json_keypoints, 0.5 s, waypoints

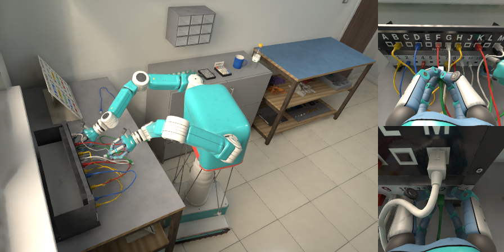R 735 -55 83, 81 22 -54, -20 -76 -61, 34, tips 0 -25 122, 22 0 123, 0 23 123, -23 0 123. L 578 108 177, 90 22 -37, 42 -62 66, 3, tips 0 1 122, 6 0 122, 0 -15 123, -15 0 122. Base. Camera 603 1012 1164, -30 -69 -66, -95 28 14
{"right": {"points": [637.9, -82.2, 148.4, 740.3, -34.7, 99.6, 729.4, -76.2, 66.4], "thumb": [0.0, -24.5, 122.0], "index": [21.7, 0.0, 122.9], "middle": [0.0, 23.1, 123.3], "ring": [-23.0, 0.0, 123.1]}, "left": {"points": [469.4, 81.8, 221.5, 582.7, 100.7, 185.0, 573.1, 114.9, 169.8], "thumb": [0.0, 1.0, 121.7], "index": [6.4, 0.0, 122.4], "middle": [0.0, -15.2, 122.5], "ring": [-15.2, 0.0, 122.0]}, "base": [0.0, 0.0, 0.000]}

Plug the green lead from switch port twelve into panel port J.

{"right": {"points": [583.5, -95.3, 182.5, 686.2, -47.1, 134.2, 674.8, -90.2, 99.7], "thumb": [0.0, -27.0, 124.3], "index": [22.1, 0.0, 123.4], "middle": [0.0, 22.6, 123.1], "ring": [-22.5, 0.0, 122.9]}, "left": {"points": [469.5, 82.0, 221.4, 582.2, 101.7, 183.9, 573.8, 114.1, 170.6], "thumb": [0.0, -23.4, 100.2], "index": [-28.6, 0.0, 89.4], "middle": [3.0, 20.8, 92.5], "ring": [18.8, -3.0, 95.0]}}
